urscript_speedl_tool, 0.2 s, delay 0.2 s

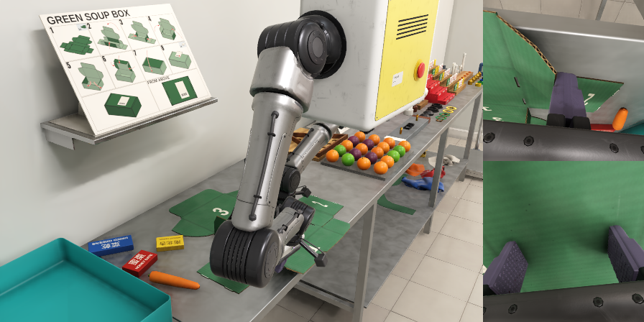R 124 749 1217, 0 100 0, 78 0 -63, 94. L 85 710 980, -24 95 20, -66 -1 -75, 0. Base. Camera 763, 0 39 92, 100 0 0

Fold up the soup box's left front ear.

speedl(in_tool([0.000, 0.000, 0.000, 0.00, 0.00, 0.00]), a=5) # right
rq_move(0) # right
speedl(in_tool([-0.019, -0.144, -0.027, -0.01, 0.16, -0.02]), a=5) # left
rq_move(254) # left
set_base([0.000, 0.000, 0.00])
